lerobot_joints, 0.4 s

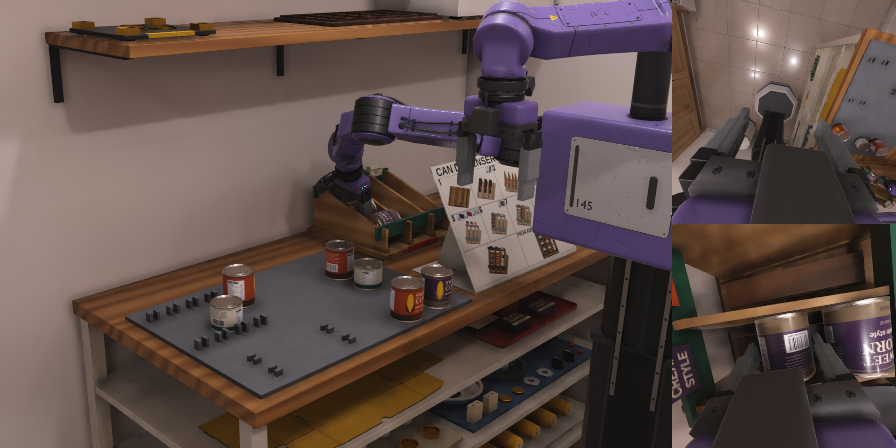R joints 101 49 -74 84 79 -54 74, -16 -775 962, -37 -17 -91, -1 98 -18, 73. L joints 152 -8 38 68 21 -103 71, 489 -17 1289, 0 0 -100, 0 -100 0, 94. Torso joints 839. Base. Camera 1450 620 1599, -67 -67 -31, -71 70 1
{"right_j1.pos": 101.5, "right_j2.pos": 49.0, "right_j3.pos": -74.3, "right_j4.pos": 84.3, "right_j5.pos": 79.4, "right_j6.pos": -53.6, "right_j7.pos": 73.7, "right_grip.pos": 78, "left_j1.pos": 152.4, "left_j2.pos": -8.1, "left_j3.pos": 38.1, "left_j4.pos": 68.0, "left_j5.pos": 21.3, "left_j6.pos": -103.0, "left_j7.pos": 70.6, "left_grip.pos": 100, "t1.pos": 839.0, "forward.pos": 0.0, "left.pos": 0.0, "turn_left.pos": 0.0}

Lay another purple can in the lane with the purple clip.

{"right_j1.pos": 102.5, "right_j2.pos": 48.2, "right_j3.pos": -75.8, "right_j4.pos": 85.2, "right_j5.pos": 79.7, "right_j6.pos": -54.3, "right_j7.pos": 73.4, "right_grip.pos": 88, "left_j1.pos": 152.4, "left_j2.pos": -8.1, "left_j3.pos": 38.1, "left_j4.pos": 68.1, "left_j5.pos": 21.3, "left_j6.pos": -103.0, "left_j7.pos": 70.6, "left_grip.pos": 100, "t1.pos": 838.9, "forward.pos": 0.0, "left.pos": 0.0, "turn_left.pos": 0.0}
